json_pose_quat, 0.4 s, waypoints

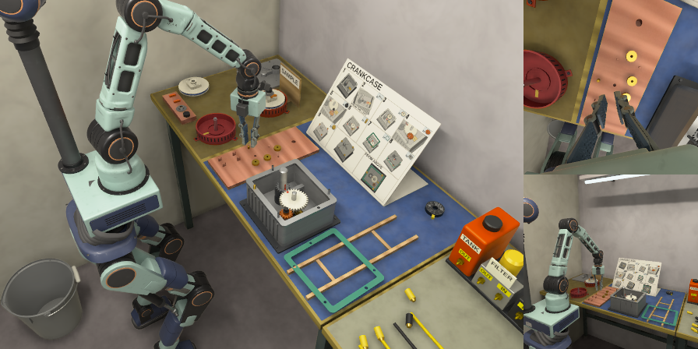R 448 -23 90, 0 -1 -100, 54 -84 1, 20. Base. Camera -132 -1036 1061, 38 61 -70, 85 -53 0
{"arm": {"position": [0.448, -0.023, 0.090], "rotation": [0.006, 0.960, 0.281, -0.001], "gripper": 0.020}, "base": [0.000, 0.000, 0.000]}

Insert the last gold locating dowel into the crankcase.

{"arm": {"position": [0.469, 0.017, 0.062], "rotation": [0.004, 0.960, 0.281, 0.003]}}
